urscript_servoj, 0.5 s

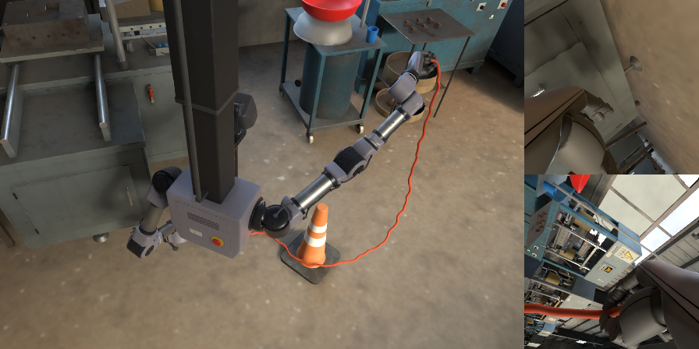R joints 109 29 26 -155 35 76, 735 -560 1204, 63 -78 3, 74 61 30, 5, tips 20 42 121, 22 62 126, 5 61 125, -11 37 59, -27 36 55. L joints -30 16 92 126 100 -151, 33 486 257, -82 55 -15, -57 -80 19, 96, tips 15 12 123, 26 -105 124, 5 -106 125, -16 -106 122, -40 -102 103. Torso joints 23. Base. Camera -795 -486 2003, 64 25 -72, 40 -91 4
servoj([1.9016, 0.5037, 0.4455, -2.7096, 0.6135, 1.3233]) # right
rq_move(243) # right
set_thumb([0.020, 0.042, 0.121]) # right
set_index([0.022, 0.062, 0.126]) # right
set_middle([0.005, 0.061, 0.125]) # right
set_ring([-0.011, 0.037, 0.059]) # right
set_little([-0.027, 0.036, 0.055]) # right
servoj([-0.5224, 0.2712, 1.6045, 2.2049, 1.7424, -2.6434]) # left
rq_move(0) # left
set_thumb([0.015, 0.012, 0.123]) # left
set_index([0.026, -0.105, 0.124]) # left
set_middle([0.005, -0.106, 0.125]) # left
set_ring([-0.016, -0.106, 0.122]) # left
set_little([-0.040, -0.102, 0.103]) # left
set_torso([0.023])
set_base([0.000, 0.000, 0.0000])

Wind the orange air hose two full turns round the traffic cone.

servoj([1.8438, 0.3618, 0.4559, -2.6797, 0.7488, 1.4445]) # right
rq_move(255) # right
set_thumb([0.021, 0.049, 0.119]) # right
set_index([0.021, 0.059, 0.125]) # right
set_middle([0.005, 0.049, 0.119]) # right
set_little([-0.026, 0.037, 0.055]) # right
servoj([-0.5223, 0.2719, 1.6043, 2.2057, 1.7424, -2.6432]) # left
set_base([0.000, 0.000, 0.0003])
